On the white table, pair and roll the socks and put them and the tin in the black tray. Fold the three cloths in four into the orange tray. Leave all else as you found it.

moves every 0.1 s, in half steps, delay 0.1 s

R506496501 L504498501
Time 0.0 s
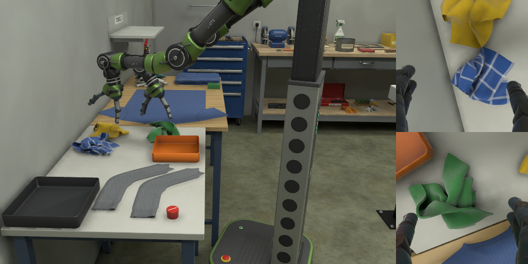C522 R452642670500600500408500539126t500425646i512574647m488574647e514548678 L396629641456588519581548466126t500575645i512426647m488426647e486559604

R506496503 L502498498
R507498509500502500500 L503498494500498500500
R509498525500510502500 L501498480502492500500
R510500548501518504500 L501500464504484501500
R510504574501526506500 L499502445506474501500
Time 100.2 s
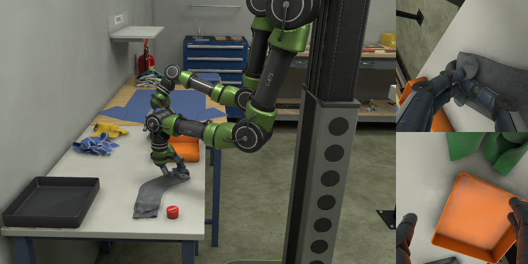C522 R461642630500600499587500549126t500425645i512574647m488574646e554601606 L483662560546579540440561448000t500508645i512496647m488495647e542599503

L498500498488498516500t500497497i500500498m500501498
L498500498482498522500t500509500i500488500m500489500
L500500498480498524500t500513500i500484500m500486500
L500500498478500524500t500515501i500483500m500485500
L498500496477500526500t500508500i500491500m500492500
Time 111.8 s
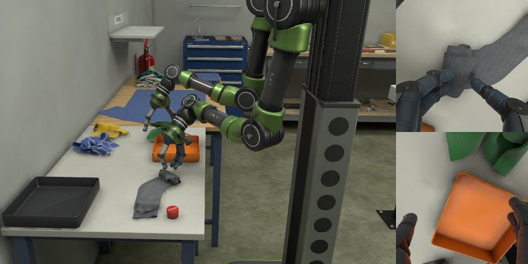C522 R461642630500600499587500549126t500425645i512574647m488574646e554601606 L477652556482597484427476436023t500521645i512481646m488480646e551600507

hold
hold
hold
L502502498500500502500t500504500i500496500m500496500
L502508500498500504500
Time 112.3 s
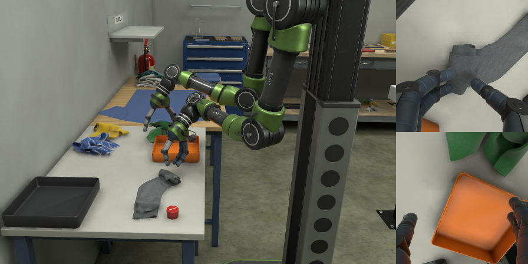C522 R461642630500600499587500549126t500425645i512574647m488574646e554601606 L478651557481597483427474436023t500521645i512481646m488480646e550600507

L504522504494502508500
L506532508490502512500
L506534508490502512500
L504532506492500510500
L502528502
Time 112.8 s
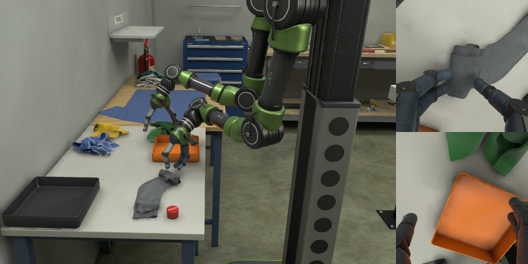C522 R461642630500600499587500549126t500425645i512574647m488574646e554601606 L478656558475594478429467438031t500525645i512477646m488477646e550600509

L502524500
L502522498
L502522498
L502522498
L502520498
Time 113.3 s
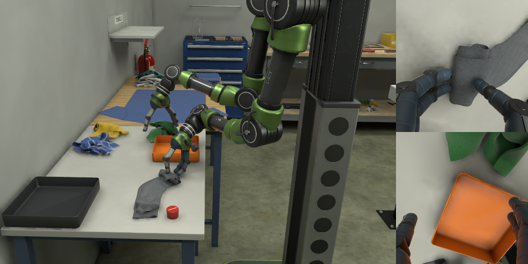C522 R461642630500600499587500549126t500425645i512574647m488574646e554601606 L478661559473593477430464439031t500525645i512477646m488476646e550599510

L502514498
L502508500
hold
hold
L502500498
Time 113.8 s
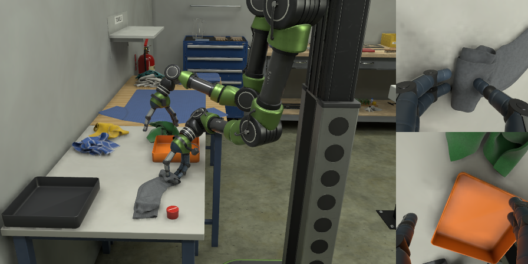C522 R461642630500600499587500549126t500425645i512574647m488574646e554601606 L478664559473593477430464439031t500525645i512477646m488476646e550599511

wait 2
L500500496498500502500t500495500i500504500m500505500
L500500496496500504500
L498500496496500504500i500504500
L498500496496500504500t500495500i500504500m500505500
L498502496496500506500t500495500i500504500m500505500
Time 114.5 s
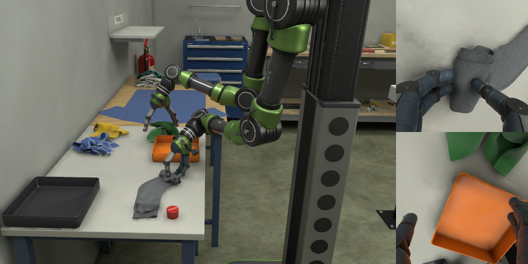C522 R461642630500600499587500549126t500425645i512574647m488574646e554601606 L478664558472592475430462439023t500521645i512480646m488481646e549599511

L500502496496500506500t500495500i500504500m500505500
L500502496496500506500t500495500i500504500m500505500
L500500496494500506500t500495500i500504500m500505500
L498500496494500508500t500495500i500504500m500505500
L498502496492500508500t500494500i500504500m500505500
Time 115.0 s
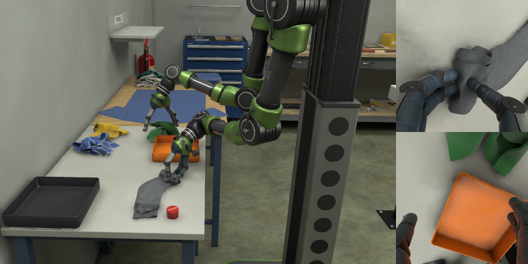C522 R461642630500600499587500549126t500425645i512574647m488574646e554601606 L477665558468590472432457441011t500515646i512486646m488487647e549599512

L500502496492500510500t500494499i500505500m500506499
L500502496490500512500t500493499i500505500m500506499
L500504496488500514500t500498499i500505500m500507499
L498504496488500514500i500506499
L500502496490500510500i500507499m500507499
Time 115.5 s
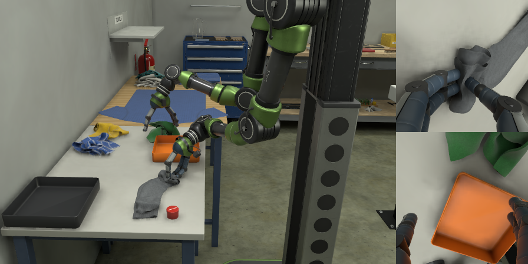C522 R461642630500600499587500549126t500425645i512574647m488574646e554601606 L477665557460585465436447444006t500513647i512490647m488491648e549598514

Lm500507499
Li500506500m500507499
Li500507500m500507499
Li500505499m500504498
Lt500490497i500506497m500508497
Lt500485494i500510495m500511495
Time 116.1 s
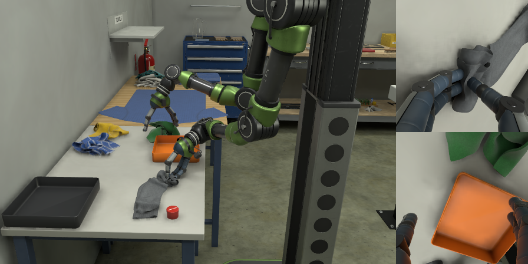C522 R461642630500600499587500549126t500425645i512574647m488574646e554601606 L476665557457582462438443446003t500515647i512495648m488495648e548598516

Lt500481492i500512493m500514493
Li500512494
hold
Lm500513494
L502500498502500500500
L500498498504498498500
L500492498508496494500
L498486496514494486500
L498480494522492480500
L498476494525490473500
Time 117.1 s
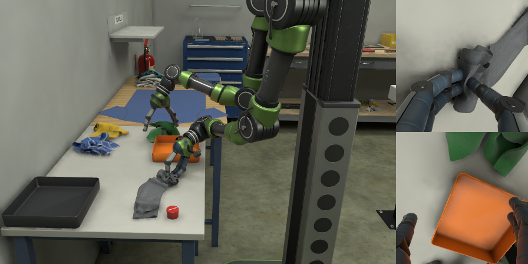C522 R461642630500600499587500549126t500425645i512574647m488574646e554601606 L476664557461585465437447443002t500514647i512495647m488495648e548598515

L496474492527488473500
L494474490527488473500
L492474486527488473500
L490474486527490473500
L490474484530490475500
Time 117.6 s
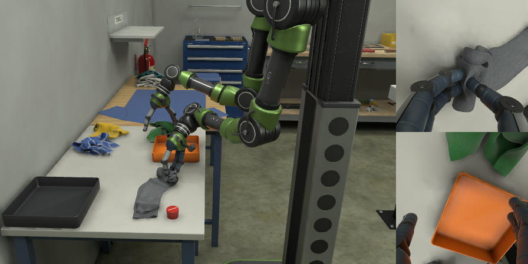C522 R461642630500600499587500549126t500425645i512574647m488574646e554601606 L475660556481596480435473430002t500514646i512494648m488495648e548599510

L490476482530488475500
L490478480530488475500
L488482478530488475500
L486488478530488477500
L484492476530488477500
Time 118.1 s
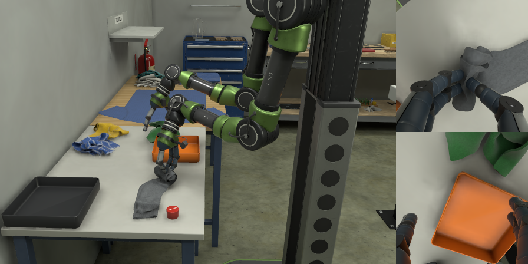C522 R461642630500600499587500549126t500425645i512574647m488574646e554601606 L473655553500600501438501421002t500513646i512494648m488495648e546600506

L484494476532488477500
L483498474532490477500
L483502474532488479500
L481506472532488479500
L481510472534488481500
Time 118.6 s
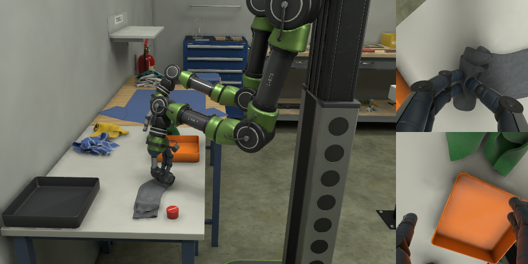C522 R461642630500600499587500549126t500425645i512574647m488574646e554601606 L470654549516596524448529420001t500513646i512494648m488495648e544599503

L483514472534488481500
L485516474534488481500
L486518476534488481500
L488518480530490485500
L492516486522492490500
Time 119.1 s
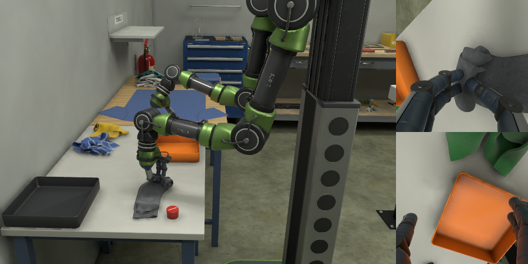C522 R461642630500600499587500549126t500425645i512574647m488574646e554601606 L466657544525584549461555426001t500513646i512494648m488495648e540599499

L496510490514496494500
hold
hold
hold
hold
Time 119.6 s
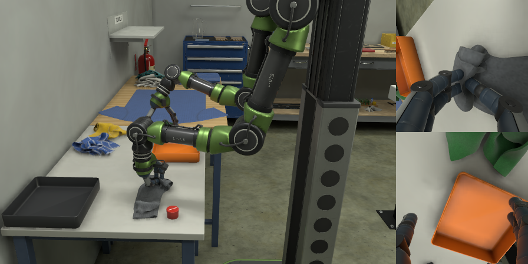C522 R461642630500600499587500549126t500425645i512574647m488574646e554601606 L465659542528576558466564431001t500513646i512494648m488495648e538599498

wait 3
L502500500488500504500
L502502498478500510500t500488495i500508496m500509495
L502502498470498515500t500498498i500497498m500498498
L502504498468498515500t500507500i500487499m500487499
L500502498470500515500t500510500i500486499m500485499
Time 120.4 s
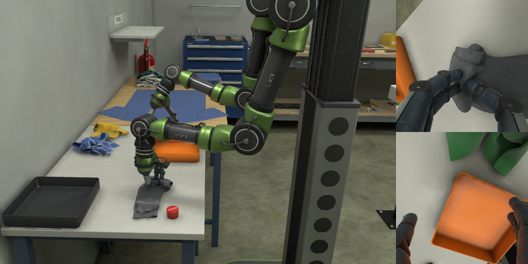C522 R461642630500600499587500549126t500425645i512574647m488574646e554601606 L465660542523584548463554424003t500513645i512492647m488492647e540599499

L500502498472500513500t500511500i500486500m500485499
L502500498472500513500t500505500i500493500m500492500
L502500500470500515500i500498500m500498500
L502498500468500517500
L502498502470500517500
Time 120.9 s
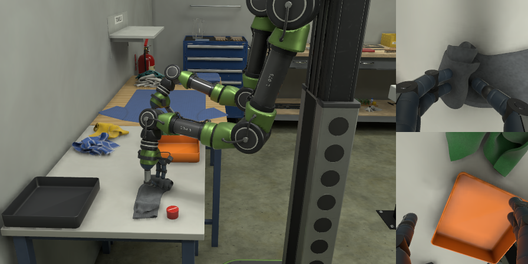C522 R461642630500600499587500549126t500425645i512574647m488574646e554601606 L464661541514595529459532415027t500523645i512478646m488478647e541599501

L502498500472500515500
L502498500474500513500
L502496498474500511500
L502496500476500510500
L502496498472500513500
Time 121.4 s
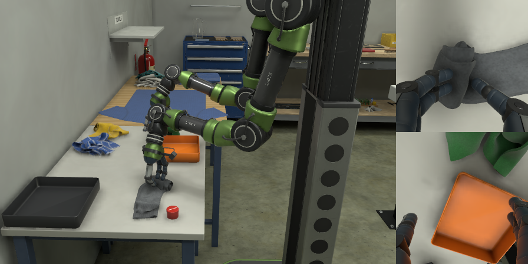C522 R461642630500600499587500549126t500425645i512574647m488574646e554601606 L464660541504600507457508410026t500523646i512479646m488479647e542599505

L500494498470500515500
L502488500476500512500
L502480500484500508500
L504476500490500506500
L504474504490500504500
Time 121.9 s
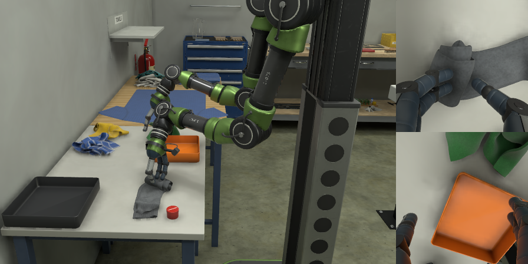C522 R461642630500600499587500549126t500425645i512574647m488574646e554601606 L464658540496600491457490410026t500523646i512479646m488479647e542598507

L510472518488500506500
L517472532486500508500
L523472542484500508500
L523474542482500508500
L517482530
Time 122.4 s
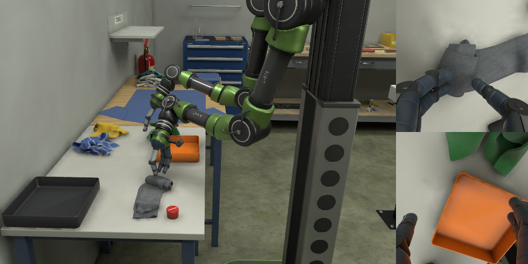C522 R461642630500600499587500549126t500425645i512574647m488574646e554601606 L467653546491598482458480412026t500523646i512479646m488479647e541598510

hold
L504496504
hold
hold
L504500498498504500500t500503500i500497500m500497500
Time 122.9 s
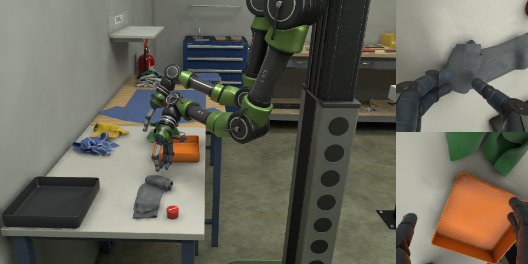C522 R461642630500600499587500549126t500425645i512574647m488574646e554601606 L468651549490597478458476412026t500523646i512479646m488479647e541597513

L504504500496508502500
L506510500494518504500
L506516502492526506500
L508520504490534508500
L508520506488536510500
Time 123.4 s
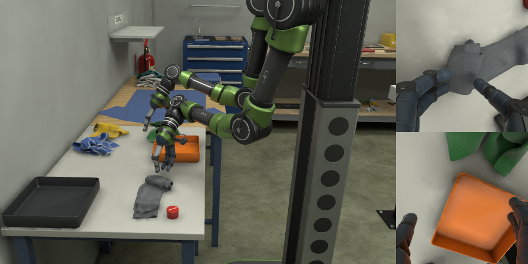C522 R461642630500600499587500549126t500425645i512574647m488574646e554601606 L468653549485596476449471419032t500525646i512476646m488476647e542598513

L508522504488534508500
L508522504490530508500
L506524502494520504500
L504524500498512504500
L502524500
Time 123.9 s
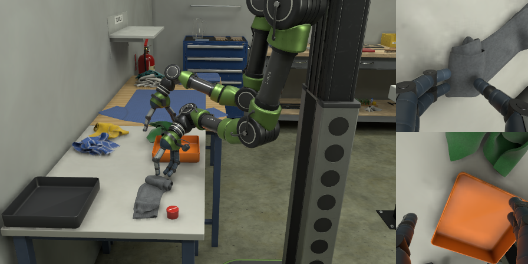C522 R461642630500600499587500549126t500425645i512574647m488574646e554601606 L469658550475593473435463434032t500525646i512476646m488476647e547599509

L502524498
L502524498500500500500
L502522498
L502518500
L502510500
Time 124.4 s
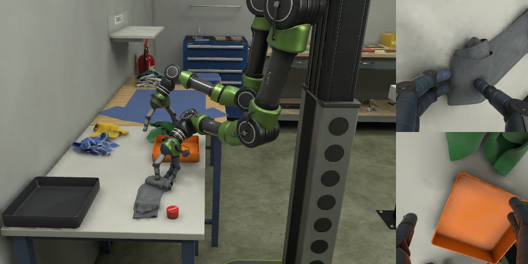C522 R461642630500600499587500549126t500425645i512574647m488574646e554601606 L469663550474593473434463434032t500526646i512476646m488476647e547599510

hold
L502502498
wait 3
Lt500499500
Lm500499500
L500500498t500495500i500505500m500505500
L498500498498500502500
L498500498498500504500t500495500
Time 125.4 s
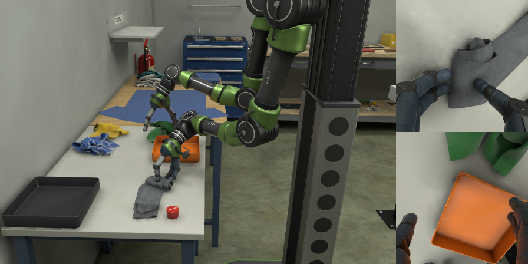C522 R461642630500600499587500549126t500425645i512574647m488574646e554601606 L469664550474593473434463434029t500524646i512478646m488478647e547599510

L498500498496500506500t500494500i500505500m500505500
L498500496496500506500i500505500m500505500
L498500496496500506500t500494500m500505500
L498502494494500506500t500494500i500505500m500505500
L498502494494500506500t500494500i500505500m500505500
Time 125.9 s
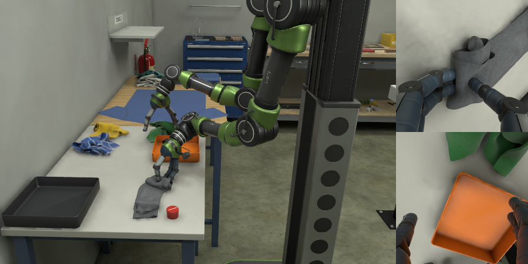C522 R461642630500600499587500549126t500425645i512574647m488574646e554601606 L468664550470591470436458436014t500517646i512485647m488485647e547599511

L500502496492500506500t500493499i500505500m500505500
L500502496492500508500t500493499i500505500m500506500
L500502496490500510500t500498499i500505500m500506500
L500502496490500512500i500506499m500506499
L500502496488500514500i500506499m500507499
